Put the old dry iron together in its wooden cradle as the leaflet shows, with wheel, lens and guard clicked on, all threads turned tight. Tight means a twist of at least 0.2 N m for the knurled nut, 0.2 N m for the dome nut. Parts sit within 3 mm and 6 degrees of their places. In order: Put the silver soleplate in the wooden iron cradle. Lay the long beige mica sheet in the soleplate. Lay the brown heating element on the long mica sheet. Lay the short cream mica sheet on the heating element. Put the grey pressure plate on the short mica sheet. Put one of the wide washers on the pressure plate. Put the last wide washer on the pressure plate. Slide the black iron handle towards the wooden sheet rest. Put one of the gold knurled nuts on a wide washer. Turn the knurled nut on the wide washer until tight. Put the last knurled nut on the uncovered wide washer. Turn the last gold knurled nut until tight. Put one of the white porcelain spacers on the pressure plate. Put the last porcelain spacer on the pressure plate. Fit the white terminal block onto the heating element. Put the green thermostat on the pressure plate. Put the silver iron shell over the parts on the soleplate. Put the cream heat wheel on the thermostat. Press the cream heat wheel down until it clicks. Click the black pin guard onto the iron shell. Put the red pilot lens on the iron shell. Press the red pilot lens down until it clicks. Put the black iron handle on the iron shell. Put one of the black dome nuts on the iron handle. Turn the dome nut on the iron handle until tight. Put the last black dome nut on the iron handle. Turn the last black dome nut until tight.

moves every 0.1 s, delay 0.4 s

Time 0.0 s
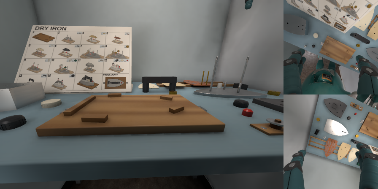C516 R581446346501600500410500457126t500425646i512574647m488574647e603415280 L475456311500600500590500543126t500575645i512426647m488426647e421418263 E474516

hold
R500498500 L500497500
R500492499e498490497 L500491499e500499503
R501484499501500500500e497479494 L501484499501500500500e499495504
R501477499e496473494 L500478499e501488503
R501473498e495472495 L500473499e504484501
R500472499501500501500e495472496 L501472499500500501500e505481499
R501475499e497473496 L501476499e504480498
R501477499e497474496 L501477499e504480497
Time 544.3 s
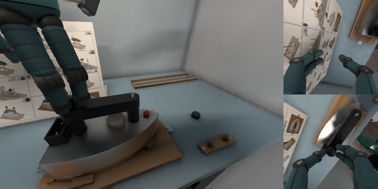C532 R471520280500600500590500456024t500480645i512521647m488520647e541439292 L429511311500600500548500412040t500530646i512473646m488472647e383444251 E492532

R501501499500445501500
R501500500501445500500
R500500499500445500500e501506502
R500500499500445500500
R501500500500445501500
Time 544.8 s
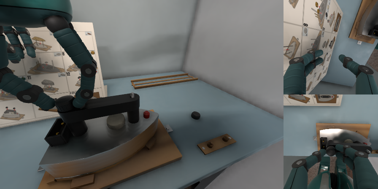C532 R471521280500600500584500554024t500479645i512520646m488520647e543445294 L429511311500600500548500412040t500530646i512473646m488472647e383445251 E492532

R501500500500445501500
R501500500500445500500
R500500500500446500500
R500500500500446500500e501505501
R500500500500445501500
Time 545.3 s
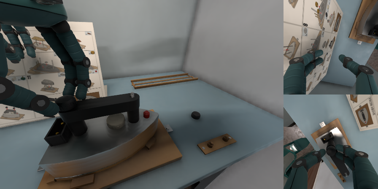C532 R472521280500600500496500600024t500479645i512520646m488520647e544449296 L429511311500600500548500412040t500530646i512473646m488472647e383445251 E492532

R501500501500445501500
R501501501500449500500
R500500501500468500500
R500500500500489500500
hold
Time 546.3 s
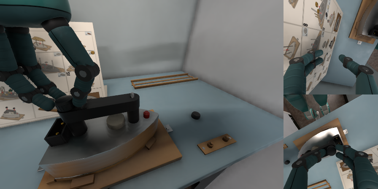C532 R472521280500600500401500511024t500479645i512520646m488520647e544455297 L429511311500600500548500412040t500530646i512473646m488472647e383445251 E492532

R500500499499528500500t500503499i500498499m500498499e499494499
R500500499500545500500t500508497i500495498m500495498
R500500500500553499500t500509497i500493498m500494497
R499500500500555499500t500507498i500495499m500495498
R499499500500555500500m500495498
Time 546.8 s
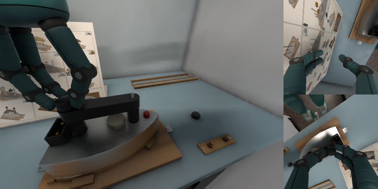C532 R472521280500600500405500532019t500481645i512518646m488516647e544453296 L429511311500600500548500412040t500530646i512473646m488472647e383445251 E492532

R499499500500555500500t500507498e499491498
R499499500500555500500t500508497
R499499500500555500500i500495498
R499499501500555500500t500509497m500495498
R499500501500554500500i500494498m500494498e497490497
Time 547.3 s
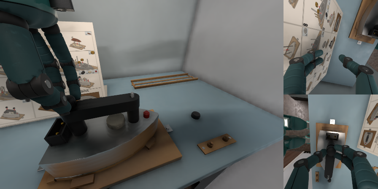C532 R472521280500600500478500598016t500482645i512517646m488515646e543449296 L429511311500600500548500412040t500530646i512473646m488472647e383444251 E492532

R499499502500554499500t500510496i500493498m500493498
R499499502500555499500
R499499502500555500500
R500499502500555500500t500510496i500494498
R500499503500555500500e497487495
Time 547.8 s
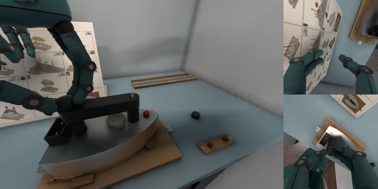C532 R471521280500600499572500569016t500482645i512516646m488515646e542445294 L429511311500600500548500412040t500530646i512473646m488472647e383444252 E492532

R500499503500555499500
R501499503500555499500
R501499503500556499500
R501499503500556499500
R502499502500555500500
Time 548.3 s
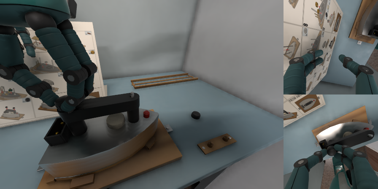C532 R471521280500600499596500474016t500483645i512516646m488515647e541439292 L429511311500600500548500412040t500530646i512473646m488472647e383444251 E492532

R502499502501555500500e496483491
R502499502500554499500
R502499502500554499500
R502499501500555500500t500509497i500492497m500492497
R502499501500555500500
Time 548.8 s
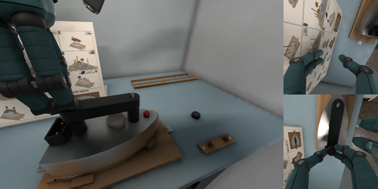C532 R471521280499600500526500403016t500483645i512517646m488516647e539432289 L429511311500600500548500412040t500530646i512473646m488472647e383444251 E492532

R502499501500551499500
R501499501500532499500
R501499501500511500500
hold
R501499501500500500500
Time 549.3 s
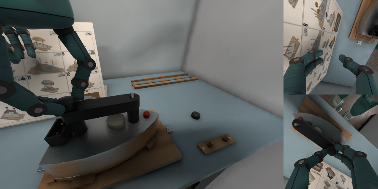C532 R472521280500600500432500427016t500484645i512518646m488516647e536425284 L429511311500600500548500412040t500530646i512473646m488472647e383445251 E492532

Rt500506498i500493498m500494498
R500499501500496500500t500502499i500497499m500498499
R500499501500489500500t500499500i500501500m500501500
R500499501500473500500t500498500i500502500m500502500
R500499500500457500500t500497500i500502500m500503500
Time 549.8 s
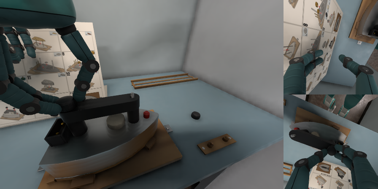C532 R472521280500600500425500434016t500484645i512518647m488516647e536424283 L429511311500600500548500412040t500530646i512473646m488472647e384445251 E492532

R500500500500449500500e506512509
R500501500500448500500
R500500499500449500500
R499499499500449500500i500499500
R499500499500448500500
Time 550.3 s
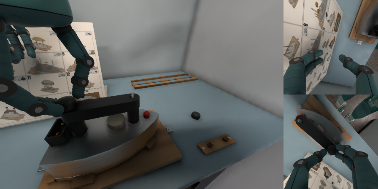C532 R472521281500600500474500403022t500481645i512521647m488519647e538428287 L429511311500600500548500412040t500530646i512473646m488472647e383445251 E492532

R499501500500448500500
R499500500500448501500t500499500e503510505
R500500499500449501500
R500500499500448500500
R500500499500448500500
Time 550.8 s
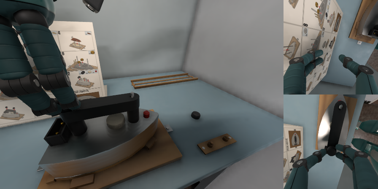C532 R471520280500600500566500424023t500480645i512520647m488520647e540436291 L429511311500600500548500412040t500530646i512473646m488472647e383444251 E492532

R500500499500449500500
R500500499500448501500
R500500499500448501500e502507502
R501500499501448500500
R500500499501449500500
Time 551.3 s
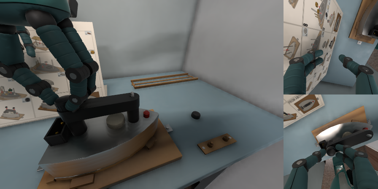C532 R471520280500600500599500511023t500479645i512520647m488520647e542442293 L429511311500600500548500412040t500530646i512473646m488472647e383444251 E492532

R500501499500449500500
R501500500500448500500
R501500500500448501500
R501500500500449500500
R500500500500448500500e501504502
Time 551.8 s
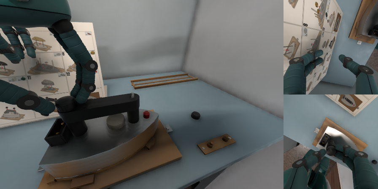C532 R472521280500600500546500589024t500479645i512520647m488520647e543447295 L429511311500600500548500412040t500530646i512473646m488472647e383445251 E492532

R500500500500448500500
R501500500500449500500
R501499500500448500500
R501500501500452500500
R500501501500470500500
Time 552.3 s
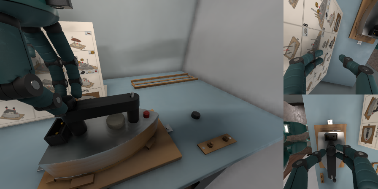C532 R472520280500600500452500588024t500479645i512520647m488520647e543450296 L429511311500600500548500412040t500530646i512473646m488472647e383444252 E492532

hold
hold
R500499500500500500500
hold
R500500500t500503501i500495500m500495500
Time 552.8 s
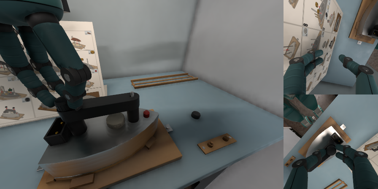C532 R472520280500600500408500540024t500479645i512520647m488520647e544453297 L429511311500600500548500412040t500530646i512473646m488472647e383444251 E492532

Rt500504501i500494500m500494500
Rt500505500i500494500m500494500
R500500499499504500500t500500499i500499500m500494500
R500500499499511500500t500504498i500496498m500497498
R500500499500528500500t500509497i500493497m500494497e500494499
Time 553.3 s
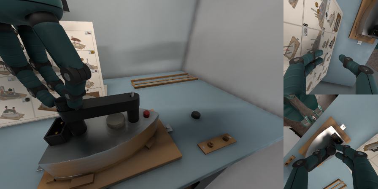C532 R472520280500600500408500540019t500481646i512518647m488517647e544453297 L429511311500600500548500412040t500530646i512473646m488472647e383444251 E492532

R500500499500545500500t500513496i500491497m500491496
R500500499500553500500
R500500500500554500500
R499500500500555499500i500491497e498490497
R499500501500555499500
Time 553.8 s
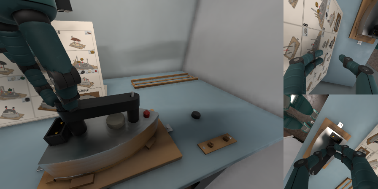C532 R472520280500600500432500573016t500483645i512516647m488516647e544451296 L429511311500600500548500412040t500530646i512473646m488472647e383444251 E492532

R499500501500554500500
R499500501500554500500
R499499501500555500500
R499500501500555499500e498489497
R500500501500555499500
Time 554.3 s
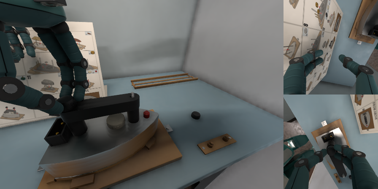C532 R472521280500600500527500596016t500483646i512516647m488516647e543448295 L429511311500600500548500412040t500530646i512473646m488472647e383445252 E492532

R500500502500554500500
R500499502500554500500
R500499502500555499500
R500500502500555499500e496486494
R501500502500555500500
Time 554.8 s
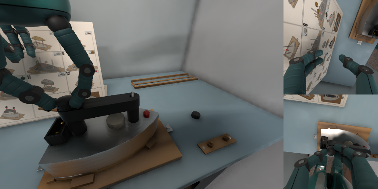C532 R471520280500600500596500527016t500483646i512516647m488516647e542443294 L429511311500600500548500412040t500530646i512473646m488472647e383444252 E492532

R501499502500554500500
R501499502500554499500
R501499502500555499500
R501499502500555499500
R502499501500555500500t500510496m500489496
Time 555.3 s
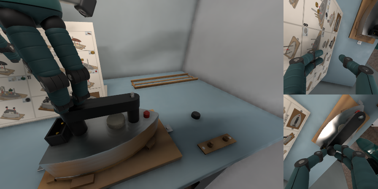C532 R471521280499600500573500431016t500483646i512516647m488516647e541437291 L429511311500600500548500412040t500530646i512473646m488472647e383444252 E492532

R501499501500554500500e495483490
R501499501500554499500
R501499501500551499500
R501499501500532500500
hold
